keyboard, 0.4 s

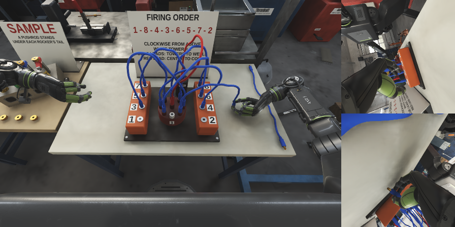R 299 534 387, -87 31 39, -26 40 -88, 13, tips 16 31 124, 24 60 125, 6 59 125, -10 40 66, -21 39 60. L -339 426 380, 67 50 55, -64 0 77, 40, tips 15 -19 125, 24 -74 125, 6 -74 126, -10 -40 66, -22 -40 59. Base. Head 0 57. Camera 1427, 0 84 54, 100 0 0

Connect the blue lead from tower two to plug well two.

R> x13 thumb 2 9 -3 index -1 -2 -1 middle 0 -2 -2 ring 0 0 -2 little 0 0 -2 L> x1
